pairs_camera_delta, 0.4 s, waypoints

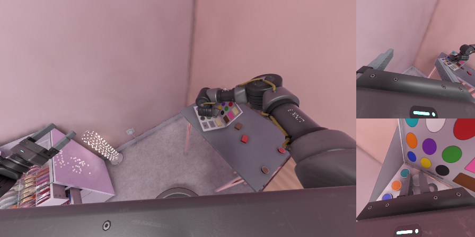R 241 -67 815, 45 -10 89, 81 47 -35, 18. L -454 47 460, 36 -70 62, 93 23 -28, 110. Camera 648, 0 -61 -79

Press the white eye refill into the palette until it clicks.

R: position x=+0 y=+6 z=+8 | L: position x=+0 y=+0 z=+0
